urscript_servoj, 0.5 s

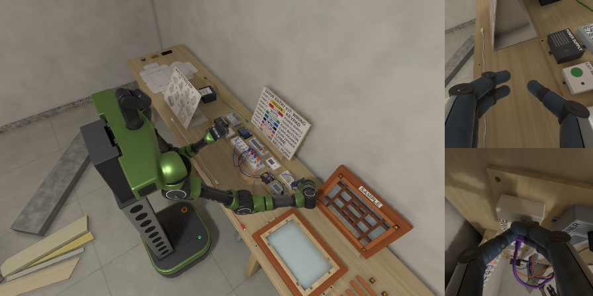R joints 27 45 48 63 -70 143, 740 -363 70, 12 63 -76, -95 -14 -27, 0, tips 0 -9 144, 12 -2 142, -12 12 146. L joints -26 13 120 -42 -102 147, 502 198 162, 0 77 -64, 92 -24 -30, 22, tips 0 20 145, 12 -20 147, -12 -19 147. Torso joints 559. Base. Camera -28 -755 1360, 33 52 -79, 85 -53 0
servoj([0.4791, 0.7843, 0.8407, 1.0975, -1.2246, 2.4956]) # right
rq_move(255) # right
set_thumb([0.000, -0.009, 0.144]) # right
set_index([0.012, -0.002, 0.142]) # right
set_middle([-0.012, 0.012, 0.146]) # right
servoj([-0.4605, 0.2212, 2.0922, -0.7268, -1.7839, 2.5577]) # left
rq_move(210) # left
set_thumb([0.000, 0.020, 0.145]) # left
set_index([0.012, -0.020, 0.147]) # left
set_middle([-0.012, -0.019, 0.147]) # left
set_torso([0.559])
set_base([0.000, 0.000, 0.0000])

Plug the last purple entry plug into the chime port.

servoj([0.4754, 0.7858, 0.8027, 1.1031, -1.2077, 2.4672]) # right
set_thumb([0.000, 0.011, 0.134]) # right
set_index([0.012, -0.011, 0.137]) # right
set_middle([-0.012, -0.013, 0.133]) # right
servoj([-0.4598, 0.2245, 2.0887, -0.7261, -1.7847, 2.5569]) # left
set_thumb([0.000, 0.019, 0.145]) # left
set_middle([-0.012, -0.020, 0.147]) # left
set_base([0.000, 0.000, -0.0001])
